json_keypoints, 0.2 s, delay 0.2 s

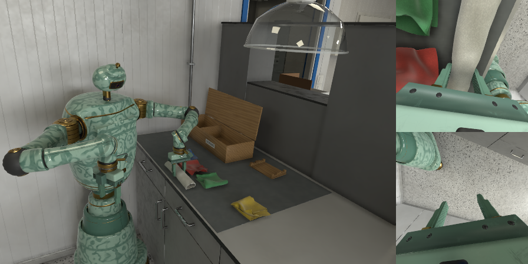R 425 -342 1040, -1 0 -100, 100 -1 -1, 68. L 418 150 919, 1 -1 -100, -52 -85 0, 46. Base. Camera 1125 -976 1644, -44 83 -34, 87 49 5
{"right": {"points": [425.7, -342.2, 1159.9, 380.7, -341.5, 1040.2, 469.1, -342.3, 1039.6]}, "left": {"points": [417.2, 150.6, 1039.3, 401.1, 121.5, 919.4, 435.6, 178.0, 919.3]}, "base": [0.0, 0.0, 0.000]}

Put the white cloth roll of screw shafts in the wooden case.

{"right": {"points": [425.1, -342.5, 1160.1, 380.2, -341.8, 1040.3, 468.6, -342.6, 1039.8]}, "left": {"points": [416.8, 150.0, 1036.5, 396.3, 114.7, 916.7, 438.0, 183.2, 916.2]}, "base": [-0.1, 0.0, 0.000]}
